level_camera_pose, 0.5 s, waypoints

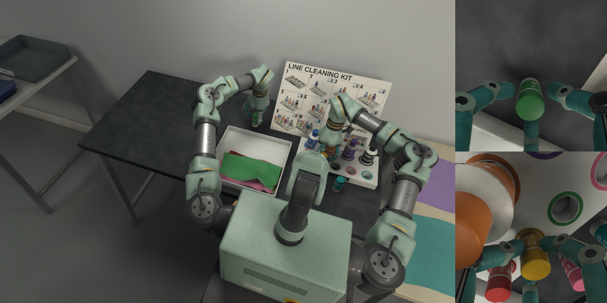R 379 886 724, -6 99 -16, -11 -16 -98, 23, tips 0 -17 145, 18 9 146, -19 9 146. L 132 889 964, 0 99 14, 78 -8 62, 41, tips 0 29 146, 25 -15 146, -25 -14 146. Base. Camera 946, 0 76 65, 100 0 0
R595722431494599484489484402023t500500500i500500500m500500500 L533722491500599514578492562041t500500500i500500500m500500500 B500500500

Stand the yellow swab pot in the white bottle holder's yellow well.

R595723431494599485489484402009t500503499i492498497m508497497 L533722491499599514578492562042i501499500
